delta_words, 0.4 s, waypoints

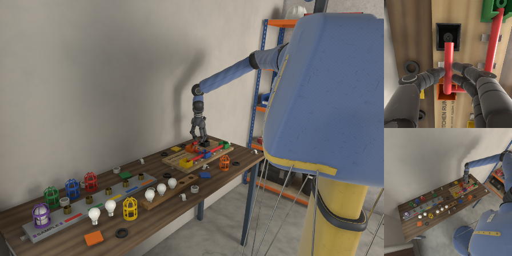R 78 663 1698, 6 100 7, 74 0 -67, 14, tips 0 -18 176, 15 18 177, -15 19 178. Base. Camera 744, 2 32 95, 100 -5 0

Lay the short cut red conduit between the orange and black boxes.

R left 1 down 10 away 2 ccw 1 close 14t500508497i500495499m500494498 B500500500
